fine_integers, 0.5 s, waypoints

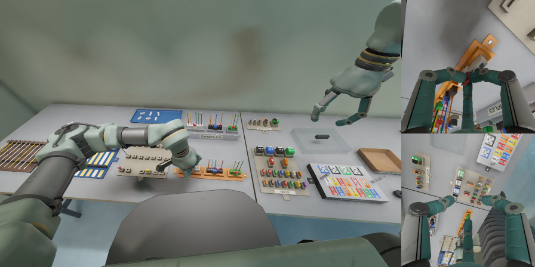R 395 -427 289, 0 0 -100, -93 36 0, 58, tips 0 -37 146, 32 19 147, -32 18 147. L 383 12 45, 7 -14 -99, 58 81 -8, 6, tips 0 10 132, 11 -6 131, -8 -6 132. Base. Camera 103 -9 571, 67 -6 -74, -9 -100 0
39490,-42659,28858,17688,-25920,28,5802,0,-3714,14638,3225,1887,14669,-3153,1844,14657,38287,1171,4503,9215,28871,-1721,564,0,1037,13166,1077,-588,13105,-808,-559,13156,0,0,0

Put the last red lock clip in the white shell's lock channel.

39539,-42689,28821,17713,-25968,-62,5738,0,-3719,14635,3210,1883,14672,-3044,1708,14563,38325,1238,4027,8835,28999,-1687,0,0,906,13102,239,-224,12616,-299,-492,12870,7,8,1
